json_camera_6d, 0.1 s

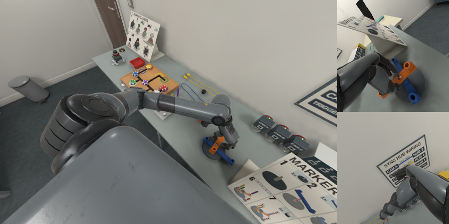R 489 -24 176, -17 -49 85, 98 -4 17, 96, tips 17 -13 122, 29 106 123, 6 107 125, -18 107 121. L 260 150 563, -1 52 86, -67 -64 38, 32, tips 17 -21 124, 26 -70 125, 6 -70 124, -13 -42 58. Base. Head 37 57. Camera 636, 0 -54 -84
{"right": {"position": [0.489, -0.024, 0.176], "rotation": [0.048, -0.869, -0.493, 0.984, -0.042, 0.170], "gripper": 0.096, "thumb": [0.017, -0.013, 0.122], "index": [0.029, 0.106, 0.123], "middle": [0.006, 0.107, 0.125], "ring": [-0.018, 0.107, 0.121]}, "left": {"position": [0.260, 0.150, 0.563], "rotation": [-0.747, 0.564, -0.353, -0.665, -0.644, 0.379], "gripper": 0.032, "thumb": [0.017, -0.021, 0.124], "index": [0.026, -0.070, 0.125], "middle": [0.006, -0.070, 0.124], "ring": [-0.013, -0.042, 0.058]}, "base": [0.000, 0.000, 0.000], "head": [0.654, 1.002]}

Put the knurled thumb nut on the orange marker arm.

{"right": {"position": [0.489, -0.024, 0.176], "rotation": [0.048, -0.869, -0.493, 0.985, -0.042, 0.170], "gripper": 0.096, "thumb": [0.017, -0.013, 0.122], "index": [0.029, 0.106, 0.124], "middle": [0.006, 0.107, 0.125], "ring": [-0.018, 0.107, 0.121]}, "left": {"position": [0.260, 0.127, 0.545], "rotation": [-0.692, 0.612, -0.383, -0.722, -0.598, 0.349], "gripper": 0.053, "thumb": [0.017, -0.012, 0.123], "index": [0.026, -0.080, 0.125], "middle": [0.006, -0.080, 0.124], "ring": [-0.013, -0.041, 0.064]}, "base": [0.000, 0.000, 0.000], "head": [0.653, 1.001]}
